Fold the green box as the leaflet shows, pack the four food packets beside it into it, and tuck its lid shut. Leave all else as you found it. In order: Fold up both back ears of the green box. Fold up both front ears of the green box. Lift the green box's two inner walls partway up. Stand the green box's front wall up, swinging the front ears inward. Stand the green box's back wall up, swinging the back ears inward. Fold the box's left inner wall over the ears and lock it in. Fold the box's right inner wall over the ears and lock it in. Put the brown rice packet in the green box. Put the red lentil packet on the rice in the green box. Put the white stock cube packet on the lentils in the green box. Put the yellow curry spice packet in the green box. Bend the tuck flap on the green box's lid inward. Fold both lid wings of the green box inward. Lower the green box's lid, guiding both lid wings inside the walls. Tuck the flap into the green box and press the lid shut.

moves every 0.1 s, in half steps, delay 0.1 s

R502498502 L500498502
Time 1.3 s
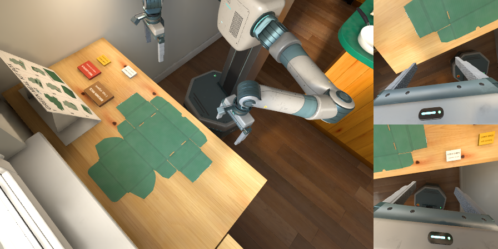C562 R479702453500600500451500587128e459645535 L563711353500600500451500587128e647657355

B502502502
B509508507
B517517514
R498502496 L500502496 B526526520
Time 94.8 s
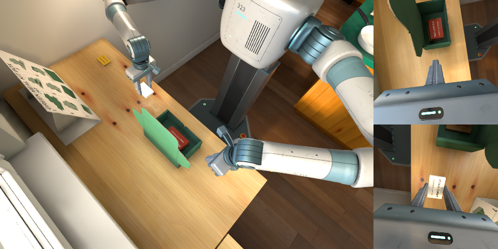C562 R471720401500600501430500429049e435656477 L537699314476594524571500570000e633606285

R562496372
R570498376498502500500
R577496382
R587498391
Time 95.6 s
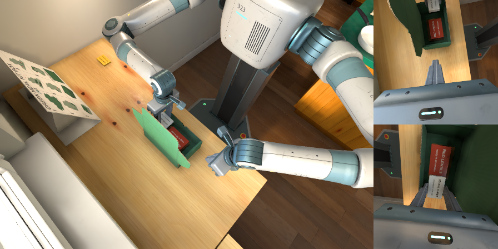C562 R495720365500600501429500429049e445663436 L538699314476594524571500570000e633606285

R566566430
R539588457
R519590479498500500515
R504566494
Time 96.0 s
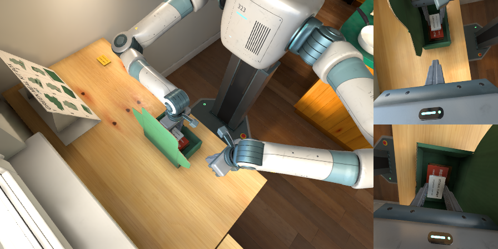C562 R506730354500600501429501429050e455668422 L538699314476594525571500570000e633606285

hold
hold
hold
hold
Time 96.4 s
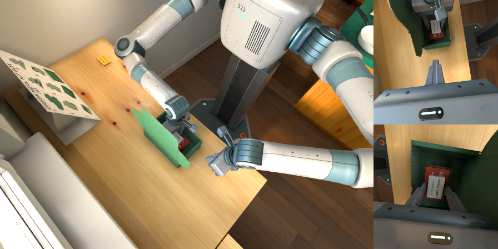C562 R506737353500600500429500429064e457673422 L538699314476594524571500570000e633606285

hold
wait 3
R498498506
hold
hold
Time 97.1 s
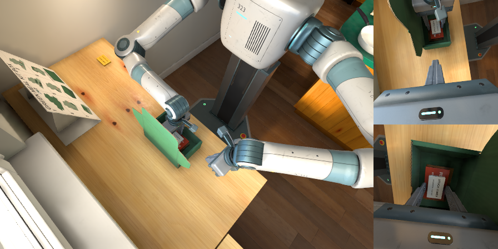C562 R506737353500600500429500429064e457673423 L538699314476594525571500570000e633606285

hold
hold
R500462504
R498428508
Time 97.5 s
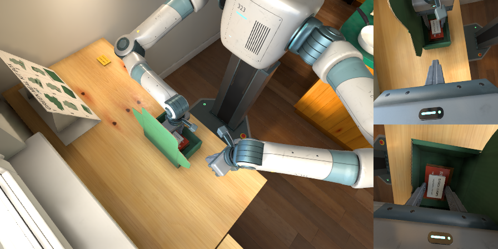C562 R506736354500600500429500429064e457672423 L538699314476594525571500570000e633607285

R479404525
R458406551
R434432576e440454572
R417458594
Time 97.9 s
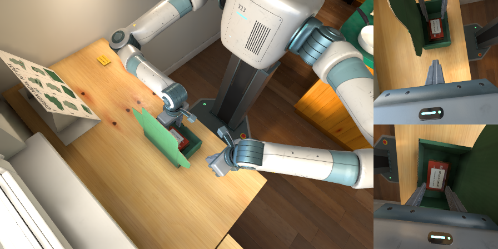C562 R502723358500600500429500429064e453667424 L538699314476594525571500570000e633606285

R409482605
R407492609
R409498611
R411500613
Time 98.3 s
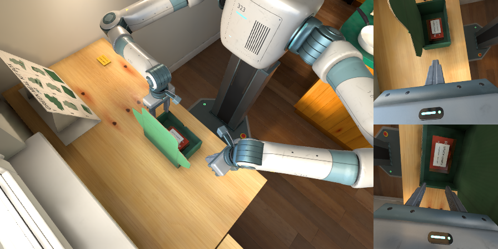C562 R487720374500600500429500429064e442662443 L538699314476594525571500570000e633606285

R413502615
R413504617
R413506617
R415506618
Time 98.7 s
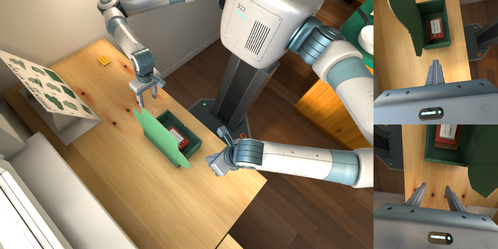C562 R472720393500600500429500429064e436658466 L538699314476594525571500570000e633607285

R415506618
R417504618500500500503
R415504616
R415506616500500500504
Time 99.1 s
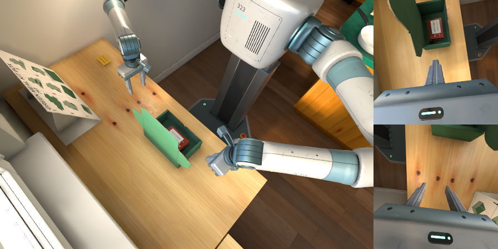C562 R458721411500600500429500429067e436653491 L537699315476594524571500570000e633607285

R415506616
R415504616
R417504618
R417504616500500502503
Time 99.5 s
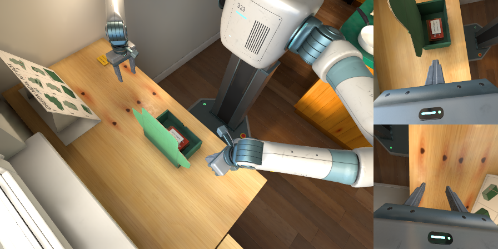C562 R444723430500600500429500429068e440645512 L537699315476594524571500570000e633607285

R417506616
R415504616
R415504618
R415506616500498500503
